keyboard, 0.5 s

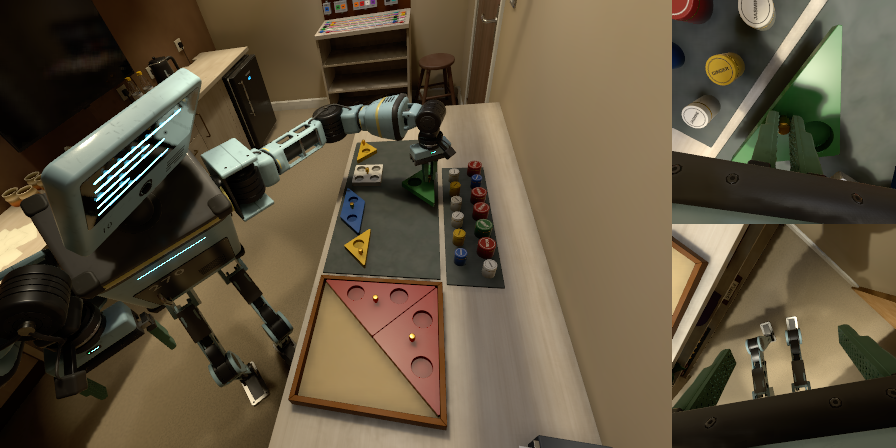R -431 494 213, 0 100 0, -78 0 -63, 110. L 184 681 838, 1 100 0, -98 1 -22, 13. Base. Camera 767, -12 70 70, 98 17 0

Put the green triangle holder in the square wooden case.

L> a49 r28 s84 q7 x13
